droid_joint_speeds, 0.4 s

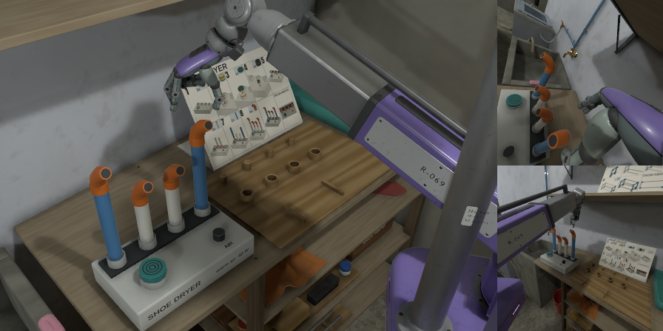R joints -63 111 190 23 -82 -37, 289 668 402, -1 -1 -100, -22 97 0, 76, tips 15 2 122, 24 93 122, 6 93 123, -8 31 77, -18 31 68. Torso joints 706. Base. Camera -578 339 918, 78 19 -60, 23 -97 0

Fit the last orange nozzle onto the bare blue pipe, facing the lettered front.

[-0.18, 0.13, -0.153, -0.10, -0.06, 0.21, 0.18, 0.000, 0.000, 0.000, 0.000, 0.000, 0.000, 0.000, 0.000, 0.000, 0.000, 0.000, 0.000, -0.001, 0.003, 0.005, 0.000, 0.000, 0.000, 0.000]
